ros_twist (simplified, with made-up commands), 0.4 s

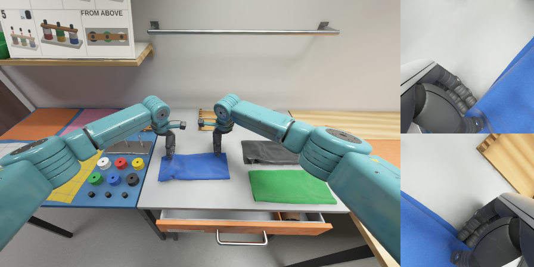R 579 -71 783, -50 1 -87, 87 -1 -50, 16, tips 15 31 124, 21 62 125, 4 63 125. L 567 124 783, -50 1 -87, -87 1 50, 16, tips 15 -32 124, 21 -63 125, 4 -62 125. Base. Head 0 45. Camera 179 0 1293, 71 0 -71, 0 -100 0

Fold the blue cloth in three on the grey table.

right_twist: {linear: {x: 0.025, y: -0.001, z: 0.011}, angular: {x: 0.00, y: -0.04, z: 0.00}}
right_gripper: {position: 0.018}
right_thumb: {thumb_x: 0.000, thumb_y: -0.003, thumb_z: 0.000}
right_index: {index_x: 0.000, index_y: 0.000, index_z: 0.000}
right_middle: {middle_x: 0.000, middle_y: 0.000, middle_z: 0.000}
left_twist: {linear: {x: 0.025, y: 0.001, z: 0.009}, angular: {x: 0.00, y: -0.02, z: 0.00}}
left_gripper: {position: 0.018}
left_thumb: {thumb_x: 0.000, thumb_y: 0.000, thumb_z: 0.000}
left_index: {index_x: 0.000, index_y: -0.002, index_z: 0.000}
left_middle: {middle_x: 0.000, middle_y: -0.002, middle_z: 0.000}
cmd_vel: {linear: {x: 0.000, y: 0.000}, angular: {z: 0.000}}
head: {pan: 0.00, tilt: 0.00}
